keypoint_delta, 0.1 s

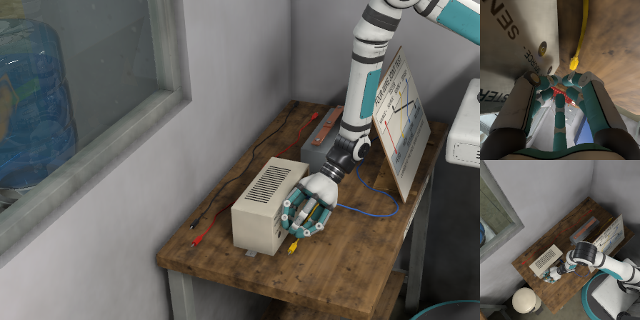R 82 1003 1346, -61 66 -44, 43 -20 -88, 23, tips 0 -20 146, 19 -6 146, 11 16 146, -11 16 146, -19 -6 146. Base. Camera 1069, -2 51 86, 100 5 0

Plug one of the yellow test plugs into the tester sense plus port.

R495512499499501504503499496t500500500i500500500m500500500r500500500l500500500 B500500500
